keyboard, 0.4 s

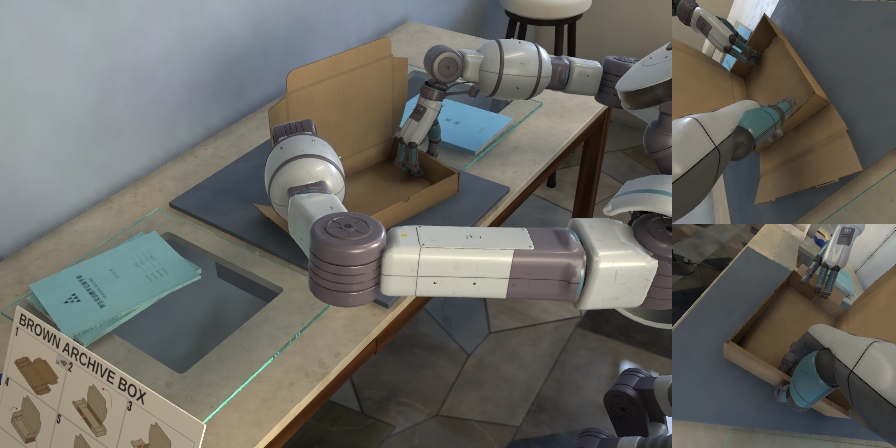R 175 1057 1697, 15 98 11, -78 18 -60, 21, tips 22 43 152, 30 84 154, 6 85 154. L -123 1035 1466, -44 90 5, -63 -27 -73, 0, tips 84 -118 99, 33 -100 130, 7 -105 138. Base. Camera 1102, -2 59 81, 100 4 0

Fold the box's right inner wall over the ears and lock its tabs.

R> d3 f1 w2 k4 j6 x18 thumb 0 4 -2 index 0 -3 -1 middle 0 -2 -1 L> index 1 0 -1
